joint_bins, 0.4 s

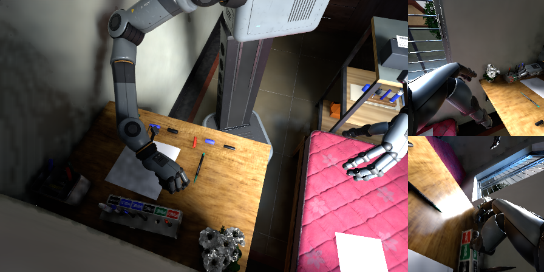R joints -25 59 -1 92 -53 32 67, 465 -416 85, 49 -5 -87, 57 77 27, 8, tips 17 29 108, 25 64 109, 6 44 75, -13 41 66. L joints 60 74 -80 106 -34 21 151, 522 45 265, -21 -60 -77, -83 52 -18, 96, tips 17 13 122, 29 -106 123, 6 -107 125, -18 -107 121. Torso joints 682. Base. Camera 686 -356 754, -50 10 -86, 21 98 -1

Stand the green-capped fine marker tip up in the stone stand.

139 162 101 132 125 132 203 22 128 128 128 128 128 128 128 128 128 128 128 128 128 128 128 128 128 128 128 255 128 128 128 128 128 128 128 128 128 128 128 128 129 128 128 128
